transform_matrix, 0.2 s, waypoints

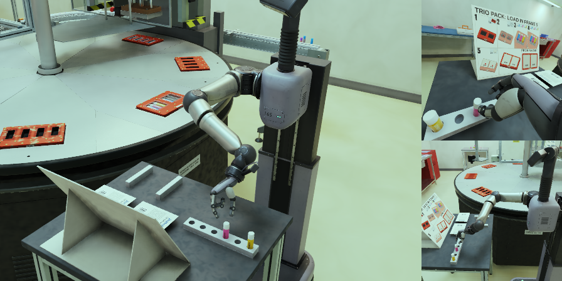R 605 64 974, 44 44 -78, 70 -71 0, 18, tips 12 18 104, 13 61 105, 5 37 62, -8 34 55. Base. Camera 1545 567 1791, -76 -45 -47, -52 85 3
matrix: 0.559 0.701 0.443 0.605 0.548 -0.713 0.437 0.064 0.622 -0.001 -0.783 0.974; gripper: 0.018; thumb: 0.012 0.018 0.104; index: 0.013 0.061 0.105; middle: 0.005 0.037 0.062; ring: -0.008 0.034 0.055
base: 0.000 0.000 0.000

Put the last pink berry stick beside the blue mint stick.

matrix: 0.559 0.702 0.442 0.616 0.552 -0.712 0.434 0.079 0.619 0.001 -0.785 0.951; thumb: 0.013 0.018 0.104
